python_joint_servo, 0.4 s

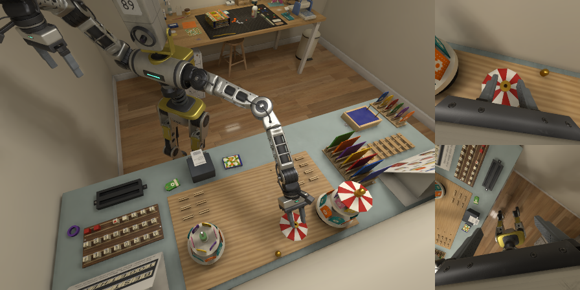R joints 154 1 -130 47 -22 115 -143, 398 -67 566, 0 0 -100, 0 -100 0, 110. L joints 43 86 -77 49 -75 18 9, 362 812 74, 50 51 -71, 71 -70 0, 40. Torso joints 468. Base. Camera 682 620 921, -51 -27 -82, -44 90 -2
right.servo_j([2.692, 0.022, -2.263, 0.816, -0.393, 2.008, -2.493])
right.gripper.move(0.110)
left.servo_j([0.750, 1.503, -1.347, 0.859, -1.311, 0.311, 0.151])
left.gripper.move(0.040)
torso.move(0.468)
base.move(0.000, 0.000, 0.000)

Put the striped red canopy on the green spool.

left.servo_j([0.715, 1.447, -1.346, 0.790, -1.232, 0.287, 0.073])
